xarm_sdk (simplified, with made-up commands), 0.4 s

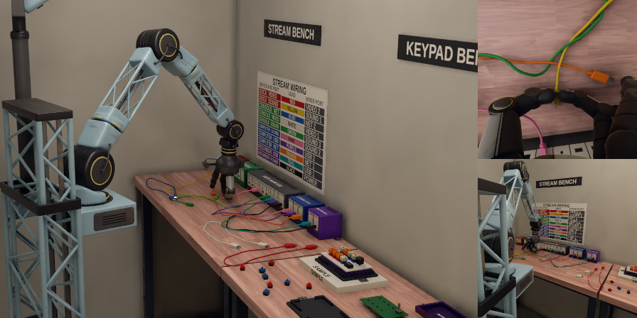R 710 155 12, 0 9 -100, 37 93 9, 5, tips 0 -16 158, 30 117 163, 0 12 159, -30 118 163. Base. Camera -899 -2158 818, 57 79 -23, 81 -58 1
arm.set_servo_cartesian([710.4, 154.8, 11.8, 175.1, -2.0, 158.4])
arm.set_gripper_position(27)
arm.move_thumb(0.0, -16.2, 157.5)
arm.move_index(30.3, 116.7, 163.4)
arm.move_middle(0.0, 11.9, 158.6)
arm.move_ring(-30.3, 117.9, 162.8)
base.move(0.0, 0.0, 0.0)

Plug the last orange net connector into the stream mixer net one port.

arm.set_servo_cartesian([709.9, 154.7, 42.8, 175.1, -2.0, 158.4])
arm.set_gripper_position(0)
arm.move_thumb(0.0, 0.7, 147.4)
arm.move_index(30.3, 104.2, 171.7)
arm.move_middle(0.0, -13.1, 142.6)
arm.move_ring(-30.3, 104.8, 171.6)
